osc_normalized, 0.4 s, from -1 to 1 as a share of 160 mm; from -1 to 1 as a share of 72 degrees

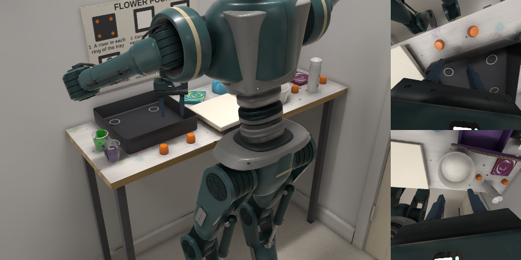R 356 -380 247, -19 -6 -98, 35 -94 -1, 54. L 297 96 110, -2 1 -100, 53 85 0, 54. Base. Camera -763 720 758, 71 -48 -51, -57 -82 -3

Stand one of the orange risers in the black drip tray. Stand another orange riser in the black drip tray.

[0.033, -0.704, 0.051, -0.044, 0.082, 0.162, 0.01, -0.263, -0.237, -0.080, 0.003, 0.000, -0.094, 0.01, 0.000, 0.000, 0.000]
